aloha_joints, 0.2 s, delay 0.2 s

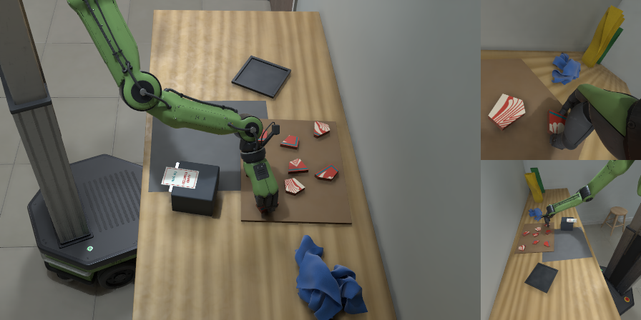R joints 7 38 57 -62 90, 389 -599 24, 5 -2 -100, -5 -100 1, 25, tips 15 19 124, 15 74 125, 6 44 73, -10 40 65. Torso joints 869. Base. Camera -98 -1324 1231, 31 56 -77, 91 -42 6
[0.127, 0.665, 0.989, -1.082, 1.566, 0.26, 0.015, 0.019, 0.124, 0.015, 0.074, 0.125, 0.006, 0.044, 0.073, -0.010, 0.040, 0.065, 0.869, 0.000, 0.000, 0.000]

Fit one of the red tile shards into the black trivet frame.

[0.080, 0.691, 1.099, -1.144, 1.595, 0.10, 0.016, 0.024, 0.124, 0.015, 0.070, 0.125, 0.006, 0.044, 0.070, -0.010, 0.041, 0.061, 0.869, 0.000, 0.000, 0.000]
